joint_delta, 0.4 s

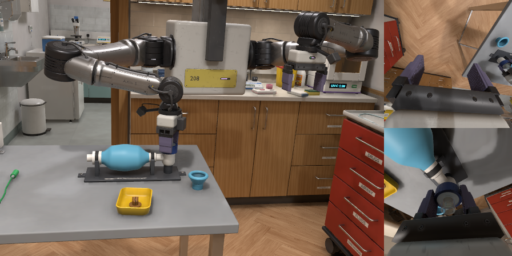R joints 88 55 -103 131 80 -80 17, 381 -219 96, 0 0 -100, -87 49 0, 50. L joints 103 39 -86 108 104 -98 70, 478 154 301, 0 0 -100, 0 -100 0, 94. Torso joints 349. Base. Camera 1420 -442 474, -92 26 -29, 26 97 6

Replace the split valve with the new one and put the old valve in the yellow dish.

R486497513496497494998490 L501501500499500499499500 B500500500
